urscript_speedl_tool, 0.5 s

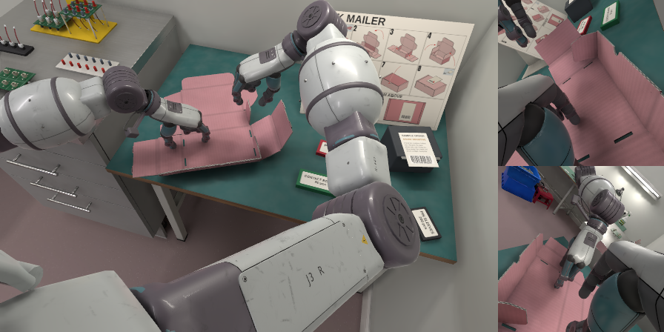R 6 583 625, -16 98 13, -98 -15 -9, 23, tips 22 28 153, 22 88 155, 8 54 93. L -177 717 594, -2 99 10, -97 0 -25, 48, tips 20 -12 153, 21 -105 155, 9 -54 89. Base. Camera 740, 0 82 58, 100 0 0

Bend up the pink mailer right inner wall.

speedl(in_tool([0.015, 0.029, 0.089, 0.23, 0.07, -0.11]), a=5) # right
rq_move(205) # right
set_thumb([0.000, 0.000, 0.000]) # right
set_index([0.000, 0.000, 0.000]) # right
set_middle([0.000, 0.000, 0.000]) # right
speedl(in_tool([-0.003, 0.002, -0.019, 0.06, 0.00, -0.03]), a=5) # left
rq_move(138) # left
set_thumb([0.000, 0.002, 0.000]) # left
set_index([0.000, 0.000, 0.000]) # left
set_middle([0.000, 0.000, 0.002]) # left
set_base([0.000, 0.000, 0.000])
